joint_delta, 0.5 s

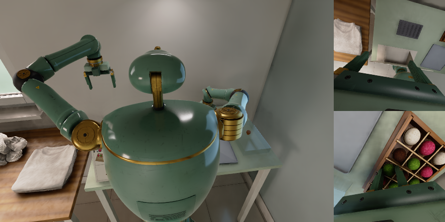R joints 79 37 -103 58 -111 77 -138, 556 -335 46, 1 0 -100, 66 75 0, 31. L joints 137 51 -112 101 159 -121 88, 425 277 433, 0 0 -100, 0 -100 0, 110. Torso joints 416. Base. Camera -433 5 891, 79 -5 -61, -9 -100 -3

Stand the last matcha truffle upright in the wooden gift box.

R498502502501502497498515 L500500500499500500500500 B500500500
